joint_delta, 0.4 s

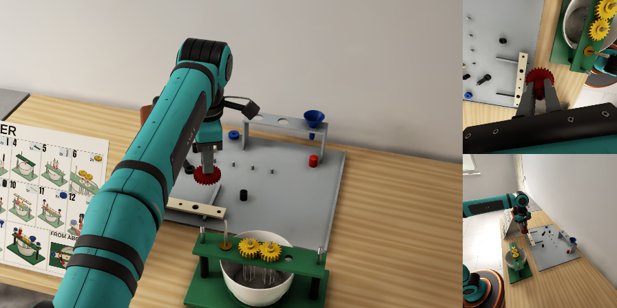R joints -6 -6 94 0 92 -113, 590 56 1078, 0 1 -100, -88 -48 -1, 16. Base. Camera -219 -282 1801, 74 26 -62, 33 -94 0

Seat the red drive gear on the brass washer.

R574421540498544371496 B500500500
